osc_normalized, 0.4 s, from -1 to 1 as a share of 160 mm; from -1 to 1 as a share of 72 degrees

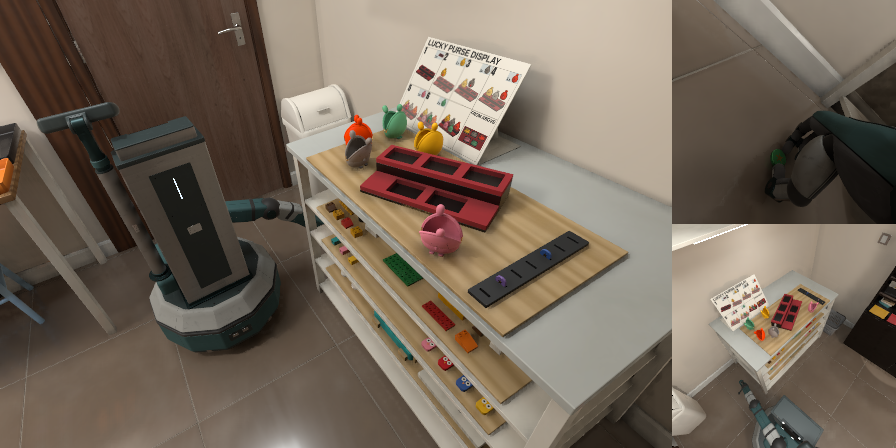R -81 -703 1, 0 0 -100, -22 -98 0, 10, tips 18 27 106, 18 62 108, 6 44 65. Base. Camera -1354 72 1440, 68 -37 -63, -54 -84 -9

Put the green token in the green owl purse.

[0.010, 0.023, 0.290, 0.000, 0.000, 0.000, 0.81, -0.005, -0.011, 0.002, 0.000, 0.000, 0.000, 0.000, 0.001, 0.014, 0.000, 0.000, 0.000]
